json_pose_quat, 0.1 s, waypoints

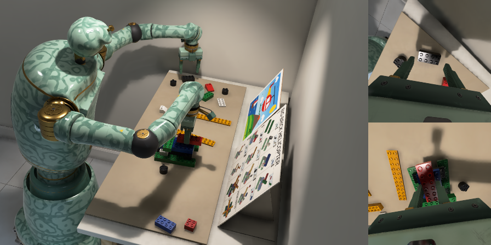R 563 -62 100, 1 0 -100, -9 -100 0, 30. L 534 514 68, 0 0 -100, 96 27 0, 74. Base. Camera 569 -1273 1084, -2 80 -60, 99 7 7
{"right": {"position": [0.563, -0.062, 0.100], "rotation": [0.000, 0.999, -0.047, 0.005], "gripper": 0.030}, "left": {"position": [0.534, 0.514, 0.068], "rotation": [0.001, 0.602, 0.798, 0.001], "gripper": 0.074}, "base": [0.000, 0.000, 0.000]}

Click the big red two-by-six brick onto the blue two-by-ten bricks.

{"right": {"position": [0.555, -0.060, 0.098], "gripper": 0.000}, "left": {"position": [0.533, 0.515, 0.067], "rotation": [0.000, 0.607, 0.795, 0.001]}}
